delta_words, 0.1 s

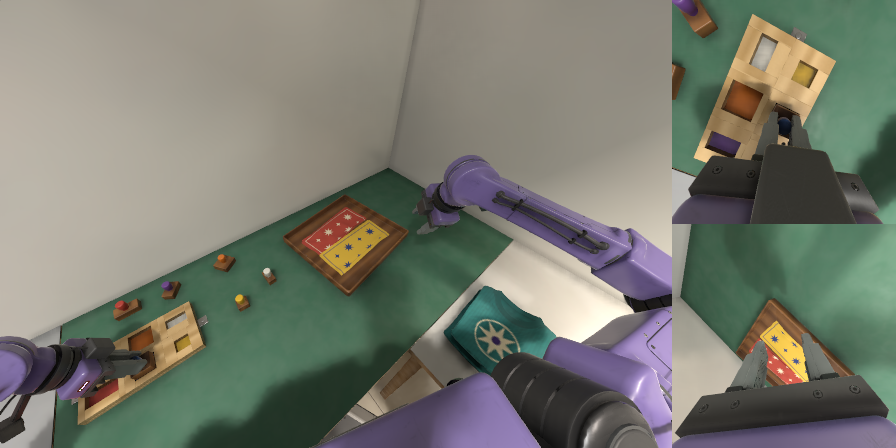R 234 434 435, -8 91 40, 9 41 -91, 49. L -442 562 125, 20 94 27, 81 0 -59, 19. Base. Camera 619, 0 72 70, 100 0 0

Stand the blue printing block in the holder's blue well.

R right 0 tipaway 0 L down 7 tipaway 0 close 19 B500500500
